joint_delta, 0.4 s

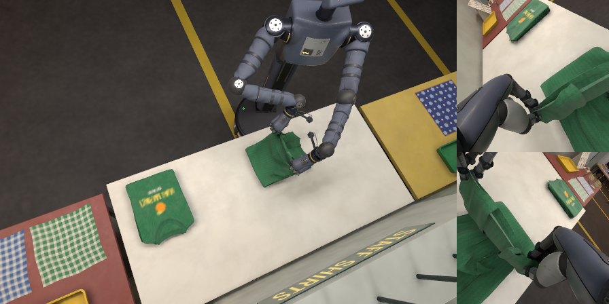R joints 70 34 -90 116 43 -107 125, 471 -144 194, -5 5 -100, 70 -71 -7, 1, tips 16 31 124, 21 47 124, 3 47 125, -13 47 122, -28 49 109. L joints 67 -9 -44 31 58 -66 -43, 669 -72 194, -3 6 -100, -38 92 7, 0, tips 14 -35 124, 21 -49 125, 8 -49 126, -13 -47 122, -27 -49 109. Torso joints 817. Base. Camera 1115 -584 1584, -35 11 -93, 2 99 11

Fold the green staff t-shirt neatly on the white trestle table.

R483469488488482490528499t503533486i498483491m502491495r500500500l500500500 L472547455569534508521500t505467485i497520489m497510494l500500500 B500500500
